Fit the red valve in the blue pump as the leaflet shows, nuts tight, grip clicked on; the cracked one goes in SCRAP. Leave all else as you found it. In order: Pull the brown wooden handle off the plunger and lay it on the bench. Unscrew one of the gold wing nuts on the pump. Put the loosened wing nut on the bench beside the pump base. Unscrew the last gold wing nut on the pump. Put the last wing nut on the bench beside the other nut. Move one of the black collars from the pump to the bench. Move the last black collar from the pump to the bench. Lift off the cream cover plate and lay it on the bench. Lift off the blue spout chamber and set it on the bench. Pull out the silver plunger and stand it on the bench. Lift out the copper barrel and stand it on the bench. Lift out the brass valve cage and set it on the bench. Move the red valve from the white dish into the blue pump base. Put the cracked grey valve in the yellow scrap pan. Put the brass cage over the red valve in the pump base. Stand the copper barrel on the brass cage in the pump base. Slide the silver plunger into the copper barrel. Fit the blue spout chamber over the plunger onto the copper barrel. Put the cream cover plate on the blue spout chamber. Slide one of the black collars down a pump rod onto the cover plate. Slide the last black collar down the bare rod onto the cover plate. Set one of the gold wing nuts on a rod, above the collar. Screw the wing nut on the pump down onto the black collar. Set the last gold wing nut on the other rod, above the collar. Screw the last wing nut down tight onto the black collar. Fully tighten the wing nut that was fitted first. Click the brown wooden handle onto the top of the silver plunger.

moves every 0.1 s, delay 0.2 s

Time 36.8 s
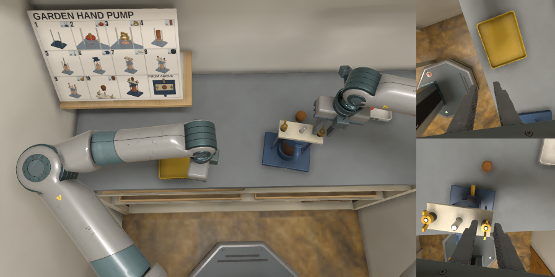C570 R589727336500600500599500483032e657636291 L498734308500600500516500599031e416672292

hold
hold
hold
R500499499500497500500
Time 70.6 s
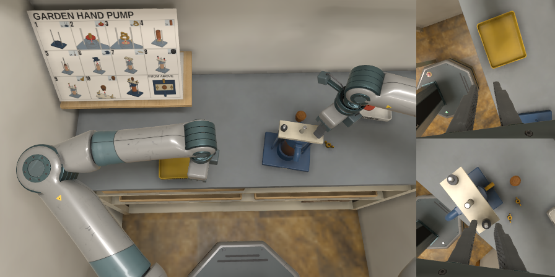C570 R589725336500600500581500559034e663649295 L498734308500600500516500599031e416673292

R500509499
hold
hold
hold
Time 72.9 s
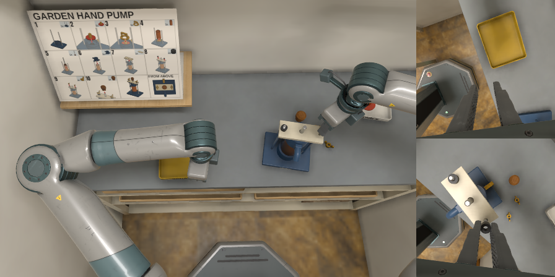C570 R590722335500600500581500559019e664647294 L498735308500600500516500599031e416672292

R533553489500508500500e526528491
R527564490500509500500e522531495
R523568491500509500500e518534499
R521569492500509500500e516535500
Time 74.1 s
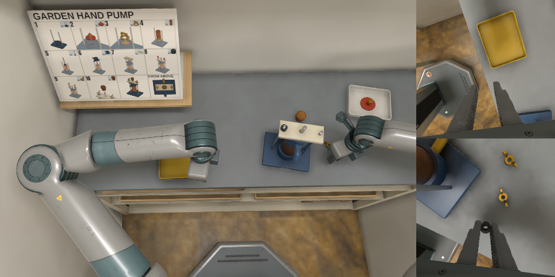C570 R614775328500600500594500535019e682674288 L499734308500600500516500599031e416673292

R500512499
hold
hold
hold
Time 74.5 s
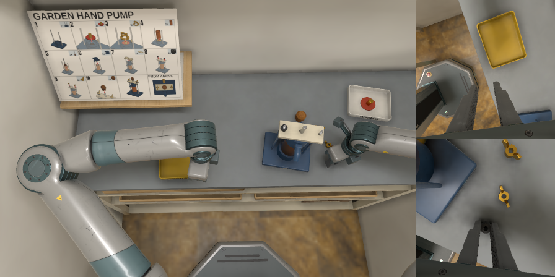C570 R615783327500600500594500534019e682680289 L498734308500600500516500599031e416673292

hold
R499499499500501500515
R499498499
R500497499
R500494499
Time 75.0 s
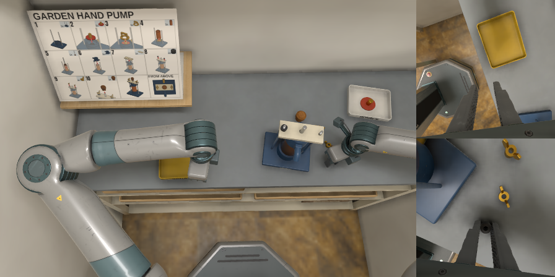C570 R615783327500600500594500534034e682680290 L498735308500600500516500599031e416673292

R499483499501499500500e499491499
R498470500e501483496
R494455501500496500500e498476497
R489444501500493500500e495471498
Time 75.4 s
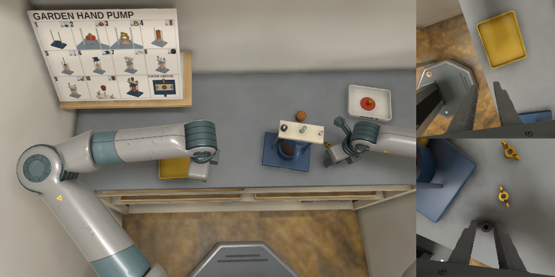C570 R615781327500600500594500534034e682679289 L499734308500600500516500599031e416673292

R484436502500490500500e492467499
R482431503500489500500
R480429504500488500500
R480429504499487500500
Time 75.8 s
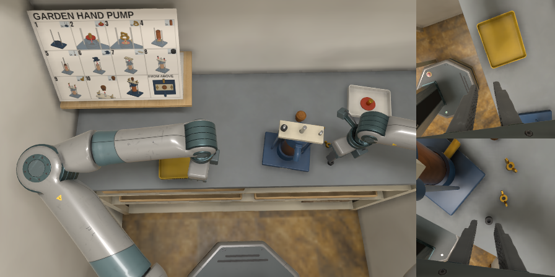C570 R611763328500600501591500541034e682670288 L499735308500600500516500599031e416672292

R480429503499487499500e483465502
R479429503499487499500e481465503
R475430504500487500500e477465505
R470435506500487500500e473468508
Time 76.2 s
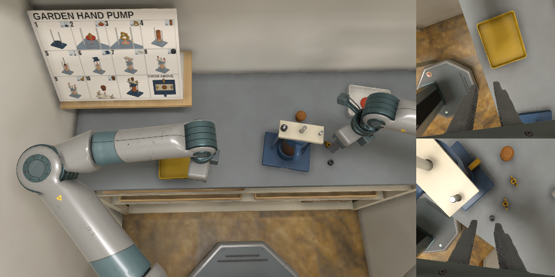C570 R605741330500600500585500553034e678660287 L498735308500600500516500599031e416673292

R458448509500487500500e463472517
R446463512500487500500e452477526
R435478514500487500500
R431490515500487500500
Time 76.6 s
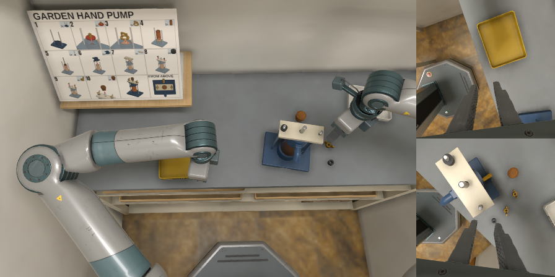C570 R595722332500600500576500564034e671649289 L499734308500600500516500599031e416673292

R431500515500488500500
R435509513500488500500
R447515510500490501500e452507526
R462519507501492501500
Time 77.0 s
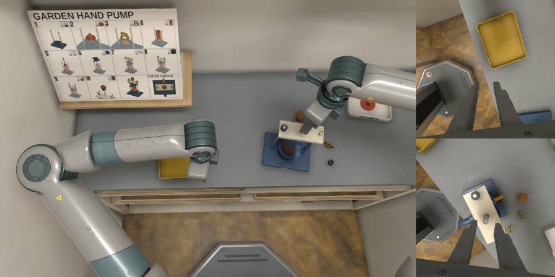C570 R574719337500600500567500574034e653645300 L498735308500600500516500599031e416672292

R478515504501495501500
hold
hold
hold
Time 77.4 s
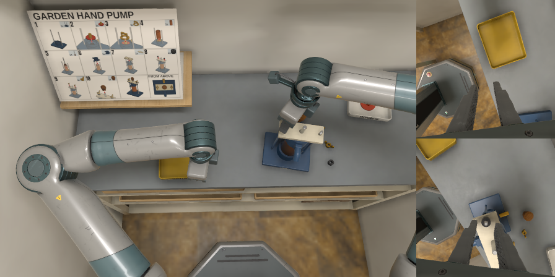C570 R561724340500600500560500580034e640646306 L498735308500600500516500599031e416673292

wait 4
R502499500
hold
hold
R501500499
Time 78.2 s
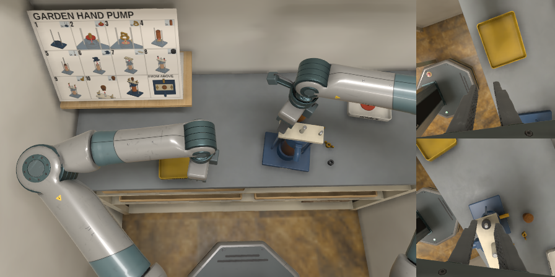C570 R561724340500600500560500580034e639647307 L498735308500600500516500599031e416673292

hold
hold
R501507498
R501515498
R501518499
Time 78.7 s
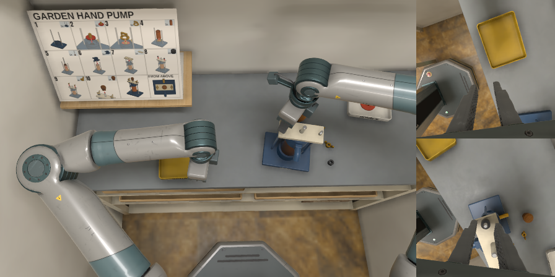C570 R561725340500600500560500580034e639647307 L498735308500600500516500599031e416673292

R501516499
hold
hold
hold
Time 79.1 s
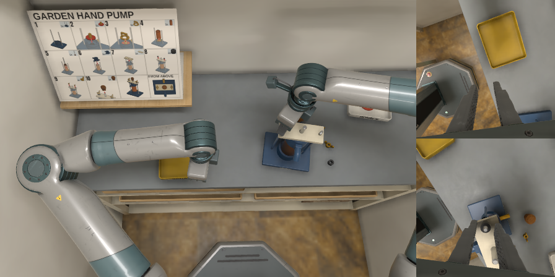C570 R561730340500600500560500580034e639649308 L498735308500600500516500599031e416673292

hold
R501500499500500500475
hold
hold
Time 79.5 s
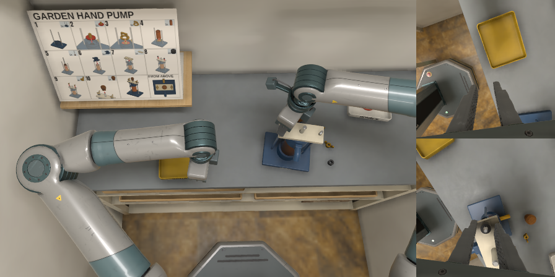C570 R561731340500600500560500580033e639650308 L498735308500600500516500599031e416673292

hold
R501495499
R501488499
R501480499
R501474499
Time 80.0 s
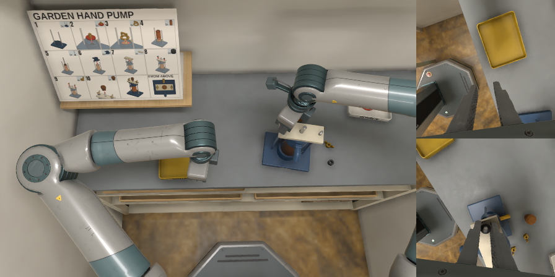C570 R561730340500600500560500580019e639650308 L498735308500600500516500599031e416673292

R501476499
R501484498
hold
R500496499
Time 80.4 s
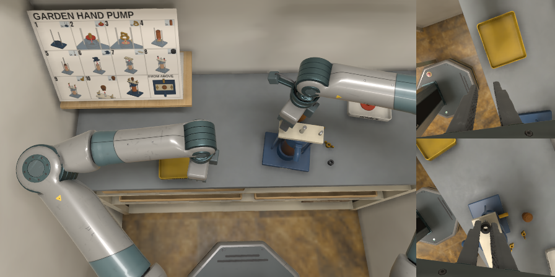C570 R562723340500600500560500580019e640647307 L498734308500600500516500599031e416673292

hold
hold
hold
R510500507500499500500
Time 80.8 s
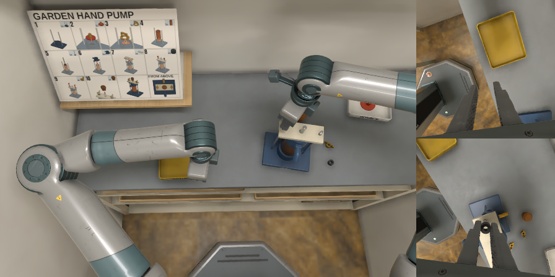C570 R561722340500600500560500580019e639646306 L498735308500600500516500599031e416673292

R520502516500498500500
R532510527500496500500
R539519533500495500500e519520502
R541531535500495500500e519525503
R541539535501495500500
